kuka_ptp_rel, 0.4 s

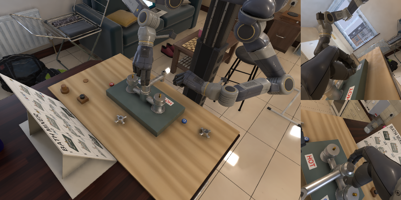R joints 30 102 -97 106 72 -52 49, 468 -2 175, 1 0 -100, 79 61 1, 41, tips 14 18 125, 23 74 125, 6 74 125, -10 42 59, -22 41 54. L joints 97 46 -110 111 123 -58 -84, 335 76 125, 13 -70 -70, -12 69 -71, 0, tips 15 -42 124, 24 -52 125, 6 -50 125, -10 -41 61, -22 -40 55. Torso joints 652. Base. Camera 938 414 713, -53 -43 -73, -68 73 7

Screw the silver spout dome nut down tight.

R: PTP_REL {A1 2.52, A2 -8.50, A3 6.19, A4 -10.35, A5 25.77, A6 -1.04, A7 -55.22}
R: GRIP(41.5)
R: SET_thumb({thumb_x 0.9, thumb_y -0.4, thumb_z 0.0})
R: SET_index({index_x 0.0, index_y 0.9, index_z 0.0})
R: SET_middle({middle_x 0.0, middle_y 1.5, middle_z 0.1})
R: SET_ring({ring_x 0.2, ring_y -1.2, ring_z 4.5})
R: SET_little({little_x -0.4, little_y -0.4, little_z 2.9})
L: GRIP(0.5)
